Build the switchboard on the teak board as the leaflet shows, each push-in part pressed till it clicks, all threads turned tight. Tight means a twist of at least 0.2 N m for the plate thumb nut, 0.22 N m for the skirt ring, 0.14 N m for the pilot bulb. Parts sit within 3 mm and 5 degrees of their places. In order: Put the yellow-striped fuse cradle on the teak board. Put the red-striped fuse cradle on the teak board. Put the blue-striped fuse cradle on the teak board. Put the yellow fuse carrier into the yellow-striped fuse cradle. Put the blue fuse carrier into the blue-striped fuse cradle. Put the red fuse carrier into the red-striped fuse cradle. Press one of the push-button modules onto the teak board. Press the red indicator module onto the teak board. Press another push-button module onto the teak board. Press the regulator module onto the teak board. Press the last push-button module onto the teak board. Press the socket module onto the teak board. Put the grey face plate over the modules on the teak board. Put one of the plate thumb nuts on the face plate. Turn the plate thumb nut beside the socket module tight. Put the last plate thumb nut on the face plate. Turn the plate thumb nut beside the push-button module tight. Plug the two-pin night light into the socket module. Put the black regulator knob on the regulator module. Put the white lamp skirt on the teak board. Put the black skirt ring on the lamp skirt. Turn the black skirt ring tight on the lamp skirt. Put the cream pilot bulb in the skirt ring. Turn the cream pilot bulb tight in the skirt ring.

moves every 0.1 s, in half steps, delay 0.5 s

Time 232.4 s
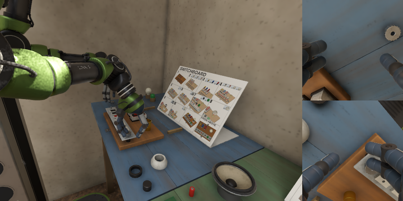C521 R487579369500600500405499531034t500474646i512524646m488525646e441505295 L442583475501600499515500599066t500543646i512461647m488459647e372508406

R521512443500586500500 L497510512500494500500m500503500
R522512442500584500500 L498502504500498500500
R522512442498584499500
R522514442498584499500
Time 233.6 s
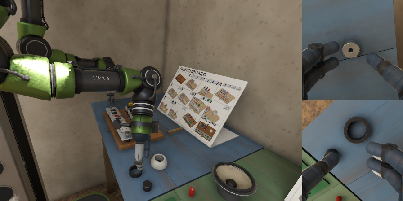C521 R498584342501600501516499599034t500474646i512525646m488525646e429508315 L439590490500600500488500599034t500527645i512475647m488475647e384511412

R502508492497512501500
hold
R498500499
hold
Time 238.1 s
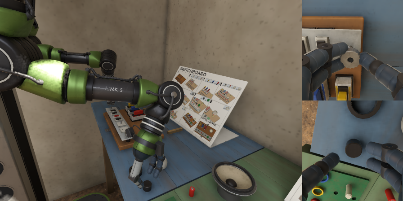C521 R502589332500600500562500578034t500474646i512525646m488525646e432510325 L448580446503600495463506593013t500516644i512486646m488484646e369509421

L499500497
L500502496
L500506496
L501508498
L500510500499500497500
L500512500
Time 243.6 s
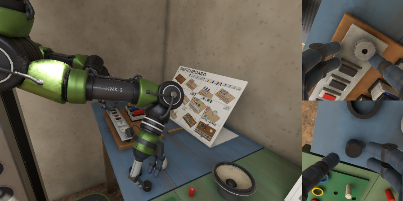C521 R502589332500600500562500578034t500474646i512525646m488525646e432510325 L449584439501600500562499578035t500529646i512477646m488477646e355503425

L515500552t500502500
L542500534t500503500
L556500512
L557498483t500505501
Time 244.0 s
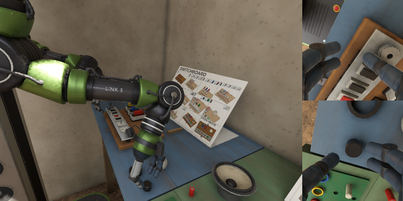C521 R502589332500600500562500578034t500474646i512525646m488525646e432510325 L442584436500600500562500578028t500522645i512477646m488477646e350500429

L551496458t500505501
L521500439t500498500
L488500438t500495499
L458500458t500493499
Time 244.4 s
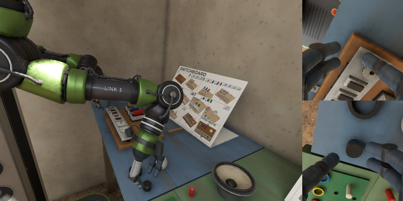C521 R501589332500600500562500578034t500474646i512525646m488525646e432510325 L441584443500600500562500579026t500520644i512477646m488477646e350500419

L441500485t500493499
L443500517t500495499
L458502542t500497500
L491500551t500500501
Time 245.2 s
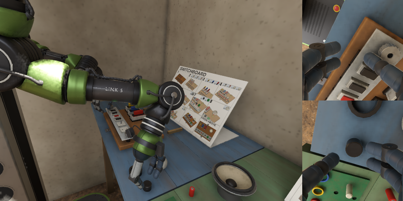C521 R502589332500600500562500578034t500474646i512525646m488525646e432510325 L442584436500600500562500578029t500523645i512477646m488477646e350500429

L552496456t500505501
L523500440
L487500440t500494499
L458500459t500493499
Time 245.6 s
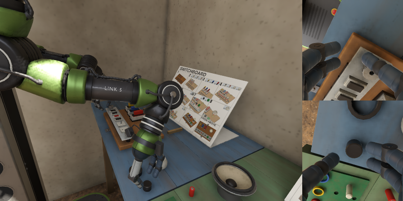C521 R501589332500600500562500578034t500474646i512525646m488525646e432510325 L442584443500600500562500579026t500520644i512477646m488477646e350501419

L441500485t500493499
L443500517t500495499
L457500539
L489500550t500501500
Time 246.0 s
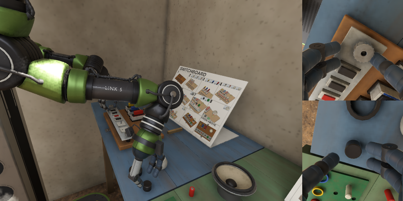C521 R502589332500600499562500578034t500474646i512525646m488525646e432510325 L449584440501600500562500579036t500530646i512477646m488477646e355503425

L516500550
L542500534
L557498516t500503501
L555498511
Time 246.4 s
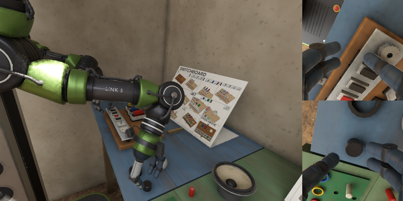C521 R502589332500600500562500578034t500474646i512525646m488525646e432510325 L442584436500600500562500578029t500523645i512477646m488477646e350500429

L551496509t500504501
L530500508t500499500
Lt500499500
Lt500499500
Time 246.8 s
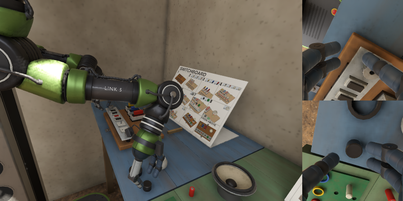C521 R501589332500600500562500578034t500474646i512525646m488525646e432510325 L441584443500600500562500579027t500521644i512477646m488477646e350500419

hold
hold
hold
hold
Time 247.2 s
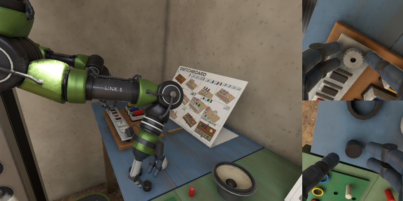C521 R502589332500600500562500578034t500474646i512525646m488525646e432510325 L449584446500600500562500579031t500525646i512477646m488477646e356504419

L495500491
L490500480
L495498464
L503498453
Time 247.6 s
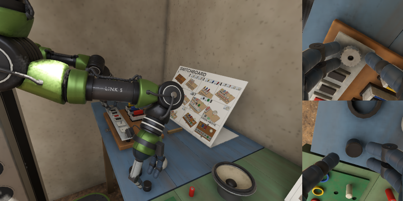C521 R502589332500600500562500578034t500474646i512525646m488525646e432510325 L449584446500600500562500578031t500525646i512477646m488477646e357504418

L498500445t500498499
L480502446t500495499
L457502461t500494498
L443500485t500493498
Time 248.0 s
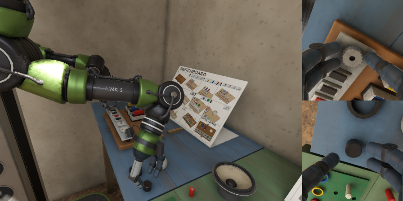C521 R502589332500600500562500578034t500474646i512525646m488525646e432510325 L449584445500600500562500578031t500525646i512477646m488477646e356503419

L445500518t500496499
L458500540
L489500550t500501501
L516500550t500502501
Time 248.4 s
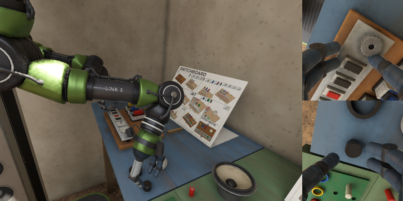C521 R502589332500600500562500578034t500474646i512525646m488525646e432510325 L449584437501600500562499578034t500528646i512477646m488477646e355503427

L542498534t500502501
L556498512t500504501
L557498483t500506501
L554498457t500506501
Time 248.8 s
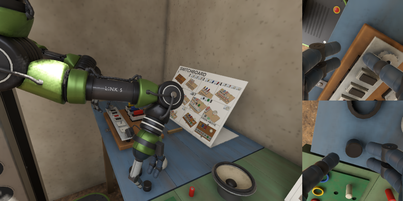C521 R501589332500600500562500578034t500474646i512525646m488525646e432510325 L441584438500600500562500578027t500522645i512477646m488477646e348500427

L525500439
L488500438t500495499
L458498458t500493499
L441500485t500494499
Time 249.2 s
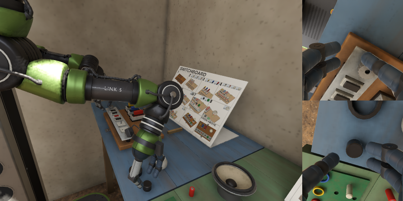C521 R501589332500600500562500578034t500474646i512525646m488525646e432510325 L442585444499600500562501579026t500520645i512477646m488477646e352501419

L445500518t500495499
L458500540
L491500551t500499500
L518500551t500501500
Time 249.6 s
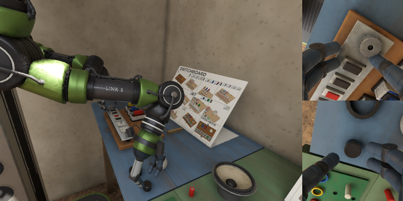C521 R502590332500600500562500578034t500474646i512525646m488525646e432510325 L449584437500600500562500579035t500529646i512477646m488477646e355503427

L542500534
L557498516t500504501
L555498511t500505501
L553496510t500506502
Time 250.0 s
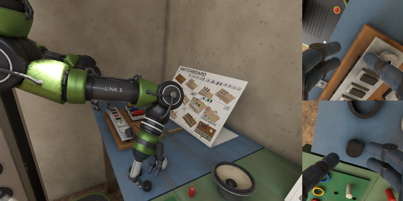C521 R501589332500600500562500578034t500474646i512525646m488525646e432510325 L440584437500600500562500578028t500523645i512477646m488477646e348500427

L532500507
hold
Lt500499499
Lt500498499
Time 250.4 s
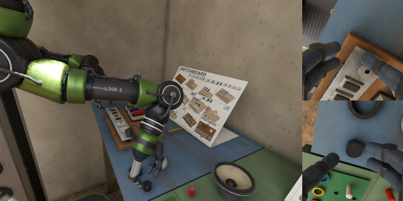C521 R501589332500600500562500578034t500474646i512525646m488525646e432510325 L442585444499600500562501579026t500520644i512477646m488477646e352501419

L497498501
Lt500499500
hold
hold
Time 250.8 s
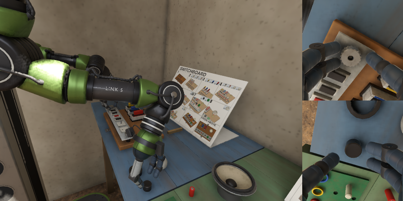C521 R502589332500600500562500578034t500474646i512525646m488525646e432510325 L450584446500600500562500579032t500526646i512477646m488477646e357504419

hold
L500500500
L500500500
hold
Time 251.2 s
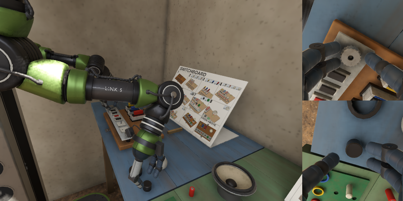C521 R501589332500600500562500578034t500474646i512525646m488525646e432510325 L449584446500600500562500578030t500524645i512477646m488477646e357504418

hold
L493500492
L489500481
L494500466
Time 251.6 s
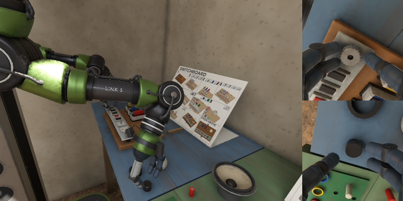C521 R502589332500600500562500578034t500474646i512525646m488525646e432510325 L450584446500600500562500578030t500524645i512477646m488477646e357504419

L503498453
L496500445
L478500445
L457500461t500494499
L443500485t500494499
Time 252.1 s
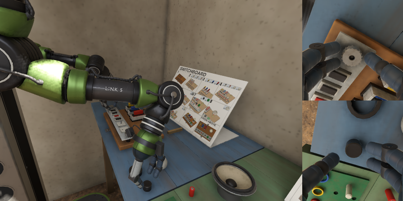C521 R502589332500600500562500578034t500474646i512525646m488525646e432510325 L449584445500600500562500578030t500524645i512477646m488477646e356504419

L445500518t500495499
L458502540
L489500550t500501500
L516500550
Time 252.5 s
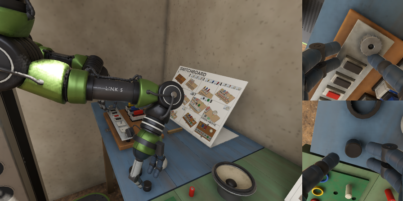C521 R502589332500600500562500578034t500474646i512525646m488525646e432510325 L449584437501600500562499578034t500528646i512477646m488477646e355503427

L542498534
L556498518t500504501
L555498511t500506501
L553498510t500507502
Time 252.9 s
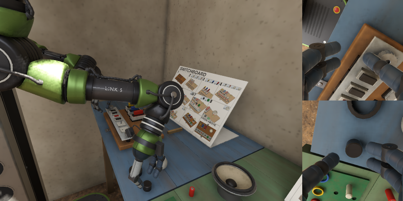C521 R501589332500600500562500578034t500474646i512525646m488525646e432510325 L441584438500600500562500578027t500522645i512477646m488477646e348500427

L532500507
L513500504t500499500
hold
hold
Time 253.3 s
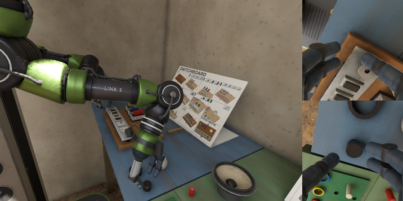C521 R501589332500600500562500578034t500474646i512525646m488525646e432510325 L442585444499600500562501579025t500519644i512477646m488477646e352501419

Lt500499500
Lt500499500
hold
Li500499500
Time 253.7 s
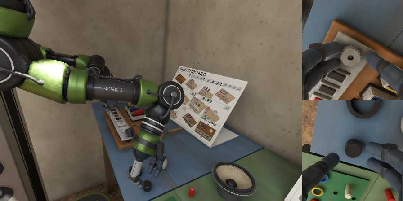C521 R502589332500600500562500578034t500474646i512525646m488525646e432510325 L450584446500600500562500579032t500526646i512477646m488477646e357504419

Lt500496499i500502500m500503500
L498500499500496500500t500499500i500501500m500501500
L498500499500464500500t500497499i500502500m500502500
L498500499500426500500t500501500m500499500
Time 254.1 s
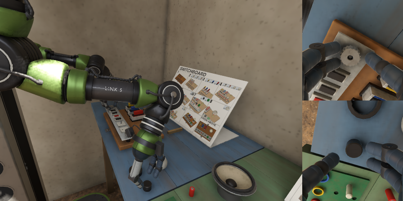C521 R501589332500600500562500578034t500474646i512525646m488525646e432510325 L449584446500600500562500578031t500525646i512477646m488477646e357504418

L498500499500394500500
L497498501500378500500
L497498501502372501500
L498498499502378501500t500497500i500503500m500504500
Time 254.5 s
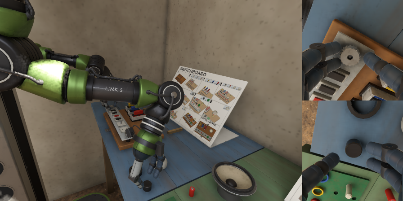C521 R502589332500600500562500578034t500474646i512525646m488525646e432510325 L450584446500600500562500579027t500522645i512478646m488479646e357504418

L498498499501412503500t500496500i500504500m500505500
L498498499501450503500
L498500499t500496500i500504500m500505500
Lt500496500i500504500m500505500
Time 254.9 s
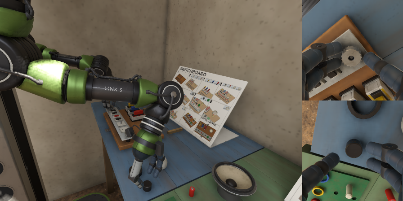C521 R502589332500600500562500578034t500474646i512525646m488525646e432510325 L449585446501600499519501598028t500523645i512478646m488478646e362506422

Lt500496500i500499500m500501500
Lt500491496i500507497m500507497
Lt500480490i500516493m500516493
L500500500500506500500t500474486i500522491m500522490
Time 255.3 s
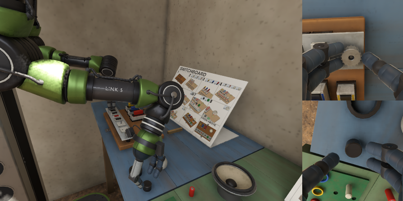C521 R502589332500600500562500578034t500474646i512525646m488525646e432510325 L449584446501600500466500594021t500520645i512481646m488482646e371509423

L501498498500530500500
L501498498500560500500t500474486i500521491m500522490
L503498499500586500500
L503498499500596500500m500522490
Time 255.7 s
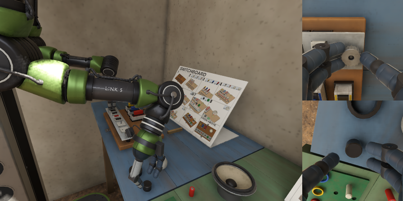C521 R502589332500600500562500578034t500474646i512525646m488525646e432510325 L449584446500600500463500593016t500517645i512483646m488484646e371509423

L501498498501600498500
L501498498501600498500
L501498498501602498500
L502498496501602498500
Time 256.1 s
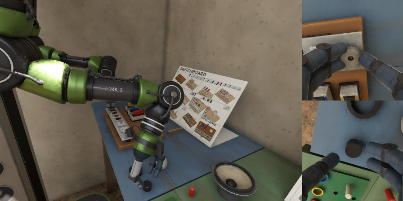C521 R502589332500600500562500578034t500474646i512525646m488525646e432510325 L449585446500600500481500598014t500516644i512485645m488485646e370509423

L500498496501600498500
L500498496501594498500t500479490i500516494m500518493
L501498498501568498500t500492497i500506498m500507498
L501498498501540498500t500501500i500499500m500499500
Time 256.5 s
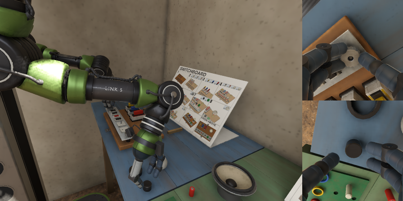C521 R502589332500600500562500578034t500474646i512525646m488525646e432510325 L449585446500600500535501594014t500516644i512485645m488485646e361506422

Lt500502500i500498500m500498500
Lt500503500i500498500m500497500
Li500498500
hold
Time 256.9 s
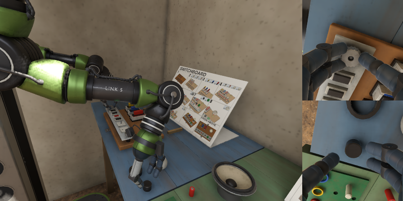C521 R502589332500600500562500578034t500474646i512525646m488525646e432510325 L449585446499600500578501562014t500516644i512485645m488485646e356503416

hold
L498500499500496500500i500500499
L496500498500474500500
L496500498500444500500
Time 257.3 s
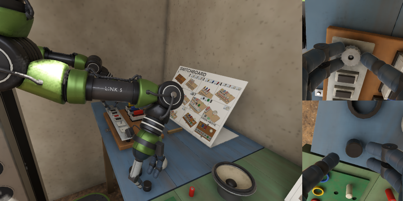C521 R502589332500600500562500578034t500474646i512525646m488525646e432510325 L450584445500600500585500552020t500519644i512481646m488482646e356503413

L497500501500416500500i500499500m500498500
L501498503501396498500
L500498504501384498500
L501498503501376498500
L499498502502374501500
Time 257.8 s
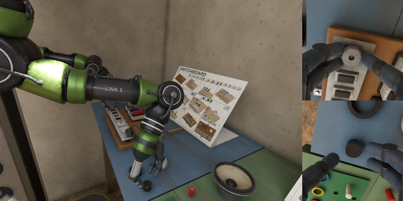C521 R502589332500600500562500578034t500474646i512525646m488525646e432510325 L449584445500600500582500558022t500520644i512481645m488481646e355503414

L500498500502374501500t500501501i500499501
L500498500502388501500t500498501i500502501m500505500
L500498500501424503500
L498500499499460502500t500496500i500504500m500505500
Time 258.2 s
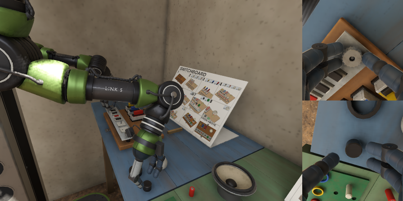C521 R502589332500600500562500578034t500474646i512525646m488525646e432510325 L449585446500600499538501592024t500521644i512480645m488479647e358505421

Lt500496500i500504500m500501500
L498500499t500498500i500499500
Lt500492497i500506498m500508497
Lt500481491i500515494m500517493
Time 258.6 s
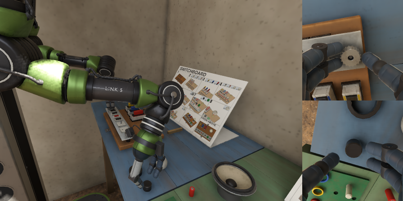C521 R502589332500600500562500578034t500474646i512525646m488525646e432510325 L449584446501600501473500596022t500520645i512480646m488481647e368508423

Lt500473485i500522491m500524490
L499498497500512500500m500522490
L499498497500540500500t500474486i500521491m500522490
L499498497500570500500
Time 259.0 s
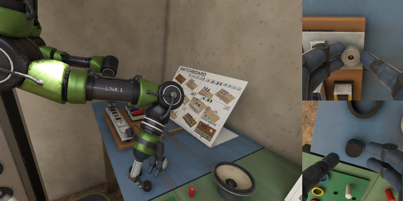C521 R502589332500600500562500578034t500474646i512525646m488525646e432510325 L449584446500600500463500593019t500518646i512482646m488482647e371509423

L499498497500590500500m500521491
L499498497500600500500
L499498497501602498500
L499498497501602498500
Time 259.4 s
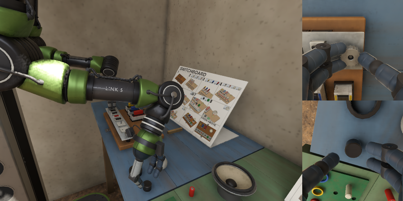C521 R502589332500600500562500578034t500474646i512525646m488525646e432510325 L449585446500600500465500594013t500515644i512484646m488486646e371509423

L499498497501602498500
L497498496501602498500
L497498496501600498500
L496498498502590496500t500483492i500514495m500513495
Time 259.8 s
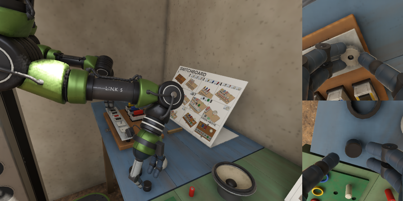C521 R502589332500600500562500578034t500474646i512525646m488525646e432510325 L449585446500600499512501599013t500515644i512484646m488486646e365507423

L498498499502562496500t500496498i500503499m500503499
Lt500501500i500499500m500499500
Lt500502500i500497500m500498500
Lt500502500i500496500m500497500
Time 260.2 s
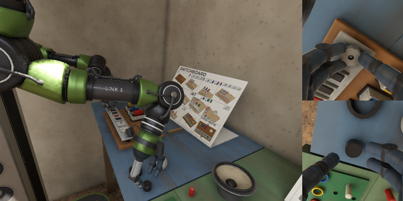C521 R502589332500600500562500578034t500474646i512525646m488525646e432510325 L450585445499600499563501578013t500515644i512484646m488486646e358504419

hold
Lt500501500m500498500
Li500500499
Li500501500
